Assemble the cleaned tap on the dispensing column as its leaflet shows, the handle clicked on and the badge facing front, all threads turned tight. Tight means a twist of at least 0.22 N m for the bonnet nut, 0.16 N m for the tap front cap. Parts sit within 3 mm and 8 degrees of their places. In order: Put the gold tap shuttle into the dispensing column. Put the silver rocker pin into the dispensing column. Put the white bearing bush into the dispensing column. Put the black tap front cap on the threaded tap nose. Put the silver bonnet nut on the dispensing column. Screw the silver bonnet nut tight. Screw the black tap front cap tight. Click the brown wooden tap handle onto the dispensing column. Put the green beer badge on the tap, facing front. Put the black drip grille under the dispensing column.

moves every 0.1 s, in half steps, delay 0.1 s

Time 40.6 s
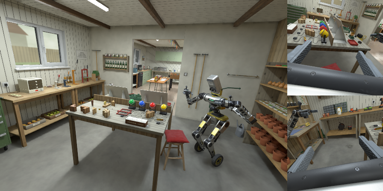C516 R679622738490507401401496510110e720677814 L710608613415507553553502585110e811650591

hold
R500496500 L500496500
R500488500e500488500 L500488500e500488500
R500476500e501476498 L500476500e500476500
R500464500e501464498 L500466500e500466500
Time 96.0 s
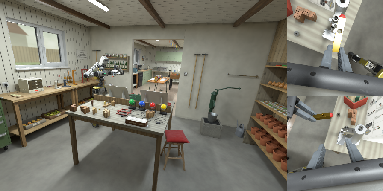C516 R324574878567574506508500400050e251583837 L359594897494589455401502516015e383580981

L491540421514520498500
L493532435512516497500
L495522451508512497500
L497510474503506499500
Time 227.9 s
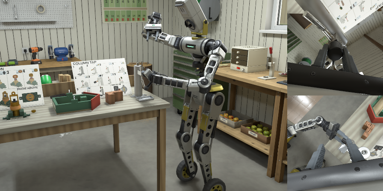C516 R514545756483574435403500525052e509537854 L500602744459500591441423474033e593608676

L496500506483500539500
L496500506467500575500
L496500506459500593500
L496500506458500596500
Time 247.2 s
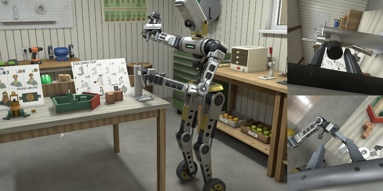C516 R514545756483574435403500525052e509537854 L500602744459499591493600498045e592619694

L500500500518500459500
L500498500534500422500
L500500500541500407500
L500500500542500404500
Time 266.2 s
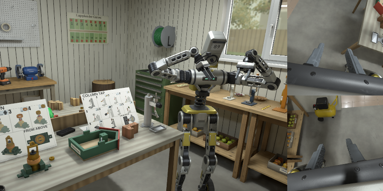C515 R619568608556574463444500417052e524560635 L668568615458575449423500564052e742578650

B493500583
B493500582
B493499581
B493499578
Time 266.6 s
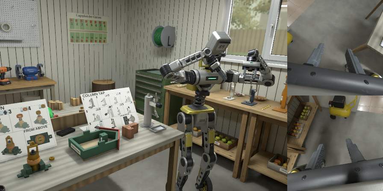C515 R643568612563574478467500405052e544560614 L689568631472575440409500542052e752578683

B493499576
B493500573
B494500570
B494500566
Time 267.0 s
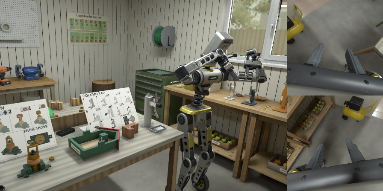C515 R663568620566574494490500400052e567560599 L703568649487575435402500520052e752578715

B494500562
B495500558
B495499553
L500500498 B496499548
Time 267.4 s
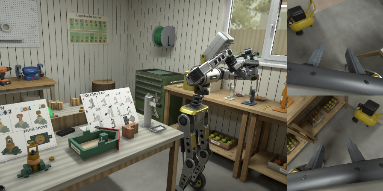C515 R678568631566574506509500400052e588560592 L712568667500575433400500501052e747578741

R498500498 B496500543
B497500538
B497500533
B497500527
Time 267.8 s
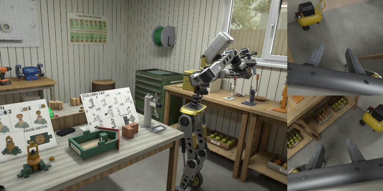C515 R687568639565574515523500403052e603560589 L716568680509575434401500487052e741578758

L500500498500502500500 B498500521
B499500515
R500500498 L500500498 B499500509
hold
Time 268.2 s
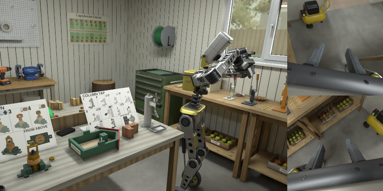C515 R691568644564574520529500404052e610560588 L717568687512574434402500481052e737578766

B497500499
B493500497
B487500495
B481500493
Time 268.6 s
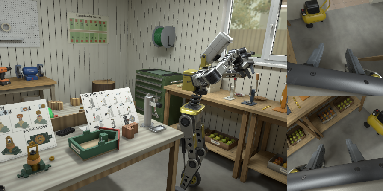C515 R690568644564574520530500404052e609560589 L716568687512575435402500481052e736578767

B476500492
B472500490
B467501488
B462501486
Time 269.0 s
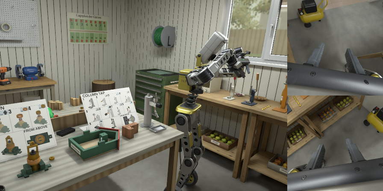C515 R680568648564574518527500404052e598560594 L707568690511575434401500484052e728578769

B458501485
B454500483
B450500481
B446501480
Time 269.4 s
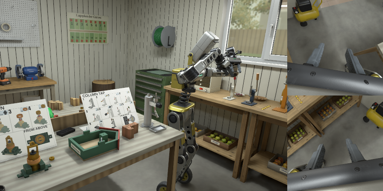C515 R661568655565574515523500403052e577560605 L690568696508575434401500488052e716578774

L498500500 B442502479
R498500502 B439501478
B437501477
B434501476
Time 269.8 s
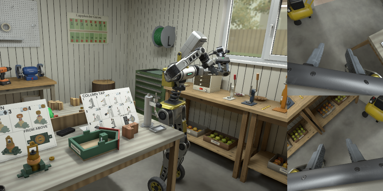C515 R636568667566574511516500401052e549560622 L668568705504575433400500495052e698578781

B432502475
B430502474
B428502473
B427502473
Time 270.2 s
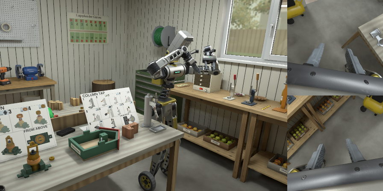C515 R607568682567574506509500400052e517560644 L642568718498575433400500502052e678578791

B427502473
B426502473
B426502473
B427501473
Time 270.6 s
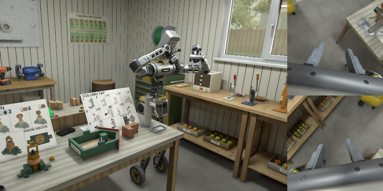C515 R578568701567574500500500400052e484560671 L615568734493575434401500511052e657578804

B427501473
R500500498500502500500 B428502474
B430502474
R502500502 B432502475
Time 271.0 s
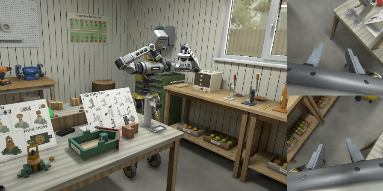C515 R550568722567574495492500400052e454560700 L590568752488575435402500519052e638578819

B433501476
B436501477
B439501477
B442501478
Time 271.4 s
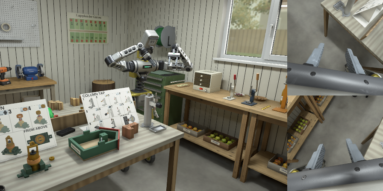C515 R526568744566574489484500401052e429560729 L568568771483575436403500526052e621578834

B445501480
B449501482
B453501483
B457501484
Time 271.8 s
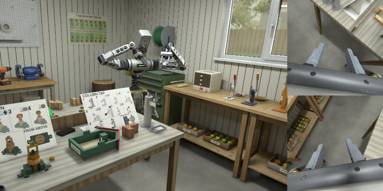C515 R508568763565574485478500402052e410560754 L551568788479575437405500532052e608578847

B462501486
L502500500 B467500487
B471500489
B476500491
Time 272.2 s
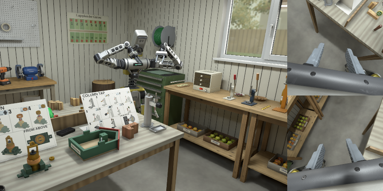C515 R495568778565574482473500404052e397560773 L540568800476574438407500536052e599578856

B481500493
B486500495
B491500497
hold
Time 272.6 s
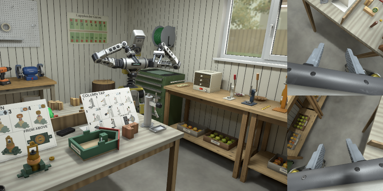C515 R489568785564574481471500404052e391560782 L535568806475575438408500538052e595578862

hold
R502500498
hold
hold
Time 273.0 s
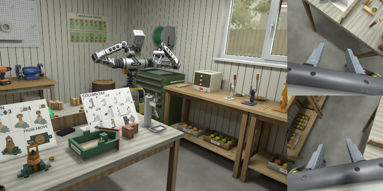C515 R489568785564574481471500404052e391560783 L534568807474575439408500538052e595578862

hold
hold
B500500501
B500500509
B500500525
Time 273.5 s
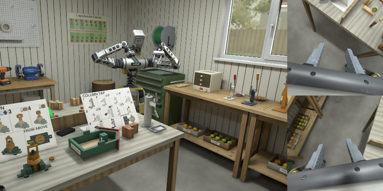C515 R489568786564574481471500404052e391560783 L534568807474575438408500538052e595578862

B500500543
R504500502 L504500502 B500500555
B500500558
B500500553
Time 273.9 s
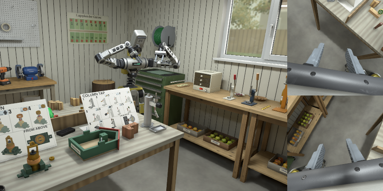C515 R500568788566574488482500402052e403560774 L543568815482575436404500528052e596578877

L498500500 B500500542
B500500525
R498500498 B501500506
L498500498 B503500492
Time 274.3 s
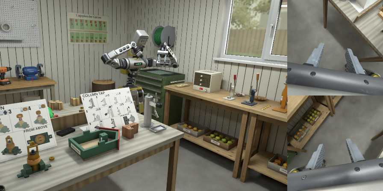C515 R512568793567574497495500400052e417559766 L551568825490574434401500515052e595578893

B507500482
B512500473
R500500498 B516499464
L500500496 B520499455
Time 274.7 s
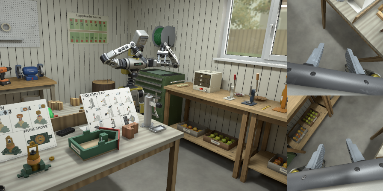C515 R509568789567574493490500400052e413560767 L549568819487574435402500520052e598578884

L498500496 B523499448
B526499441
R500502500 B529498435
B531498429
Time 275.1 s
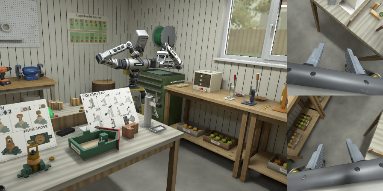C515 R500567776565574483475500403052e402560769 L544568799477575437406500535052e602578856

R498500498 L498500498 B533498425
B534498422
B535497421
B535497420
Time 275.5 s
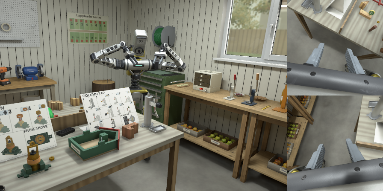C515 R483568760559574469454500411052e386560776 L532568772463575444416500555052e601578815

B535497420
R498500500 B534498422
B533498425
B531498428
